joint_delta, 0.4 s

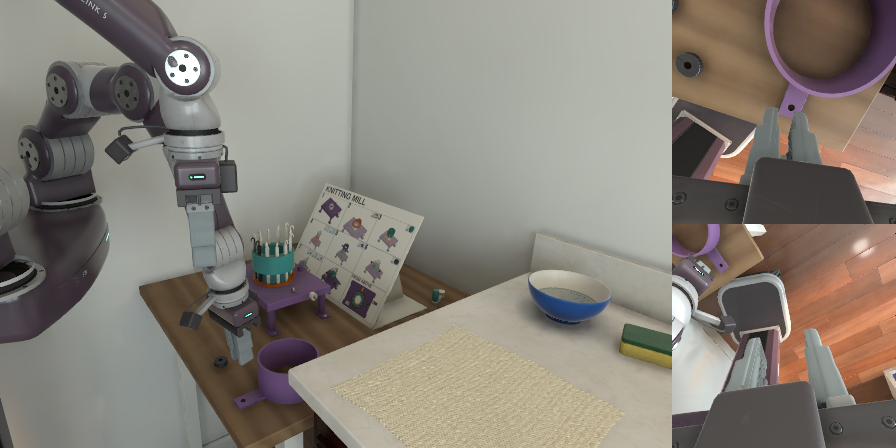R joints 9 -13 28 114 0 51 -10, 330 -234 377, 0 0 -100, 1 -100 0, 36. L joints -42 43 34 83 -24 19 95, 376 -61 97, 11 7 -99, 50 -87 -1, 12. Torso joints 804. Base. Camera 345 -807 599, 26 91 -32, 96 -27 1

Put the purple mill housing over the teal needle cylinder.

R500500500500501500500500 L468568505440458474482500 B500500500
